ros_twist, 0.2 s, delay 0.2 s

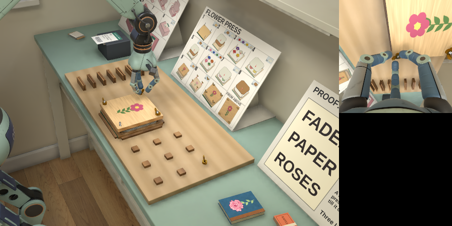R 515 17 886, -1 0 -100, -89 46 1, 20, tips 0 -18 147, 16 9 147, -16 9 147. Base. Camera 161 -1090 1632, 31 75 -59, 93 -36 3

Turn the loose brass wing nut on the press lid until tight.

twist: {linear: {x: 0.002, y: 0.000, z: 0.000}, angular: {x: 0.01, y: 0.00, z: 0.02}}
gripper: {position: 0.020}
thumb: {thumb_x: 0.000, thumb_y: 0.000, thumb_z: 0.000}
index: {index_x: 0.000, index_y: 0.000, index_z: 0.000}
middle: {middle_x: 0.000, middle_y: 0.000, middle_z: 0.000}
cmd_vel: {linear: {x: 0.000, y: 0.000}, angular: {z: 0.00}}
